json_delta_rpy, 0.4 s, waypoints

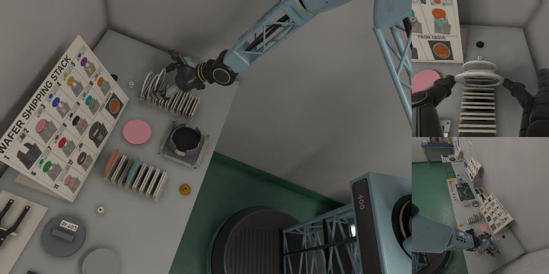R 687 -493 109, 68 -18 -71, -25 -97 1, 95, tips 0 -63 175, 30 116 165, 0 56 178, -30 116 164. Camera 640 159 1008, -13 -45 -88, -98 -9 19

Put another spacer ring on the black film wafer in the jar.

{"arm": {"position": {"x": -8.8, "y": 15.5, "z": 47.1}, "rotation": {"roll": -12.3, "pitch": 6.7, "yaw": 14.5}, "grip": 0.53, "thumb": {"thumb_x": 0.0, "thumb_y": 3.0, "thumb_z": 0.1}, "index": {"index_x": 0.0, "index_y": -0.9, "index_z": 0.7}, "middle": {"middle_x": 0.0, "middle_y": -4.9, "middle_z": 0.0}, "ring": {"ring_x": 0.0, "ring_y": -0.9, "ring_z": 0.7}}}
